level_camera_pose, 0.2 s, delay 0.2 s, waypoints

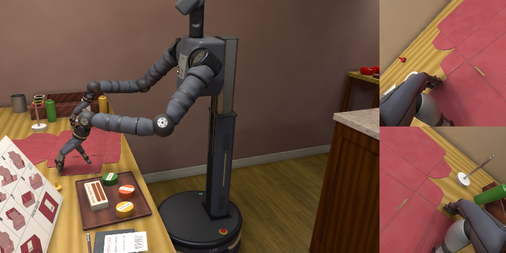R -586 674 1687, 17 99 3, -97 17 -17, 96, tips 15 -12 123, 21 106 124, 4 106 125, -13 107 122, -28 104 102. L -480 676 1222, 16 99 3, 97 -16 18, 96, tips 15 12 123, 21 -106 124, 4 -108 125, -13 -107 122, -28 -104 102. Base. Camera 1480, 1 37 93, 100 -2 0
R353668672517599503403517483096t500500500i500500500m500500500r500500500l500500500 L380669556516599503597484518096t500500500i500500500m500500500r500500500l500500500 B500500500

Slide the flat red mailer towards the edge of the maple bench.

R361669673517599503403517483096 L393670557517598503597483517096m500503501
